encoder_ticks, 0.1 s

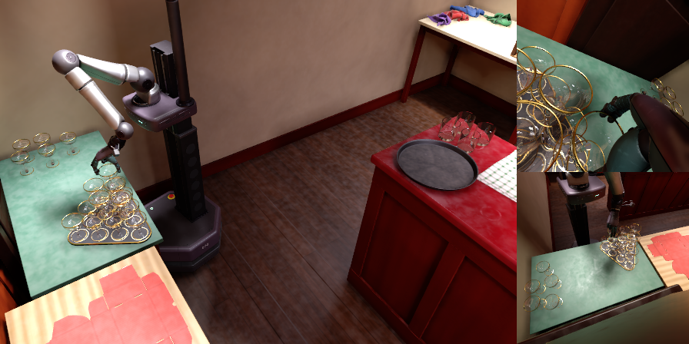R joints 6 59 46 131 73 -73 -18, 376 110 230, 0 -1 -100, 77 -63 0, 81, tips 15 -1 125, 24 94 126, 6 95 125, -10 42 56, -22 42 51. Torso joints 836. Base. Camera 893 1605 1483, -53 -53 -66, -71 70 0
2113,2718,2573,3534,2878,1221,1838,81,15,-1,125,24,94,126,6,95,125,-10,42,56,-22,42,51,836,0,0,2048

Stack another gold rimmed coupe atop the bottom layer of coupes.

2099,2740,2558,3517,2864,1218,1846,66,16,11,126,24,87,126,6,89,125,-10,42,57,-21,42,51,836,0,0,2048
